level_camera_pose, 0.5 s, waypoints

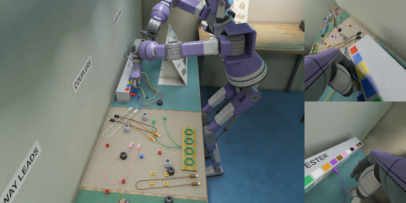R -22 788 1654, 0 100 1, -16 -1 99, 20, tips 15 29 125, 24 64 125, 6 64 126, -10 41 66. L -116 910 1359, 0 100 0, 9 0 100, 7, tips 12 -35 123, 22 -57 125, 6 -57 125, -10 -43 56. Base. Camera 966, 0 60 80, 100 1 0
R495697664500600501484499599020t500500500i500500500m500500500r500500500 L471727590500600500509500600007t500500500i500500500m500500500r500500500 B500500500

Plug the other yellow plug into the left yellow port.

R494697664500600501484499599021 L472727590499600501511500599010t500502500i500498500m500499500r500501500
